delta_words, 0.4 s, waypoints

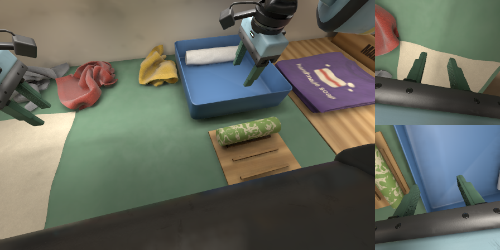R 156 254 338, -3 99 13, -23 -14 96, 70. L -341 256 196, -1 100 0, 20 1 -98, 40. Base. Head -12 58. Camera 392, 0 85 53, 100 0 0

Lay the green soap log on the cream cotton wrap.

R right 23 down 21 near 121 tipnear 7 ccw 1 tipright 2 L right 0 B500500500 E500500
